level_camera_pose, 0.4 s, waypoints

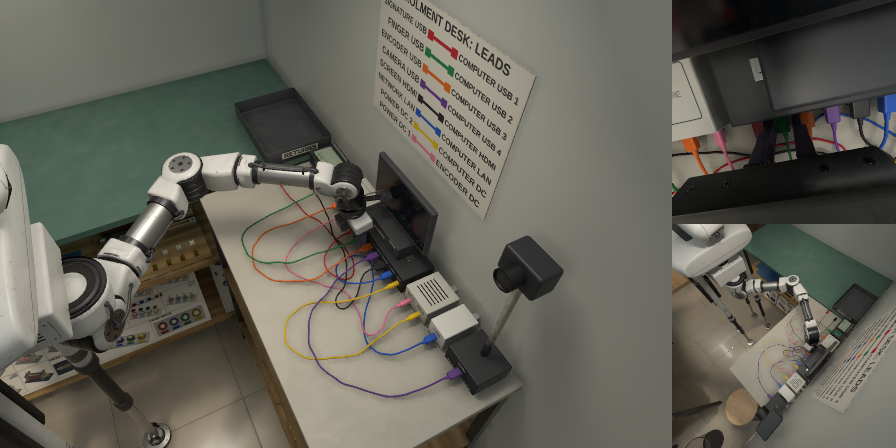R 65 944 781, 17 98 9, 45 0 -89, 23. Base. Camera 976, 0 75 66, 100 -1 0
R516736445517598509545500411023 B500500500

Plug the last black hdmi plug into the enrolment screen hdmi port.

R510728447516598509551500414031
